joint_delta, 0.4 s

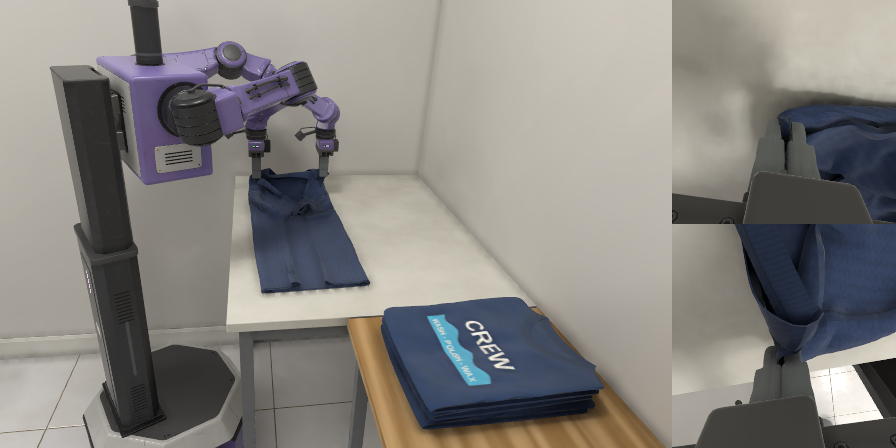R joints 102 -8 64 86 -53 -76 136, 390 120 85, -1 -1 -100, -45 -89 1, 5. L joints 104 -3 41 56 -25 -73 34, 599 33 84, -1 0 -100, -45 -89 0, 7. Torso joints 768. Base. Camera -296 -1230 638, 55 72 -44, 81 -58 6

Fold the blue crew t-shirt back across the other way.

R401399473321478508446497 L423523482434473529431499 B500500500
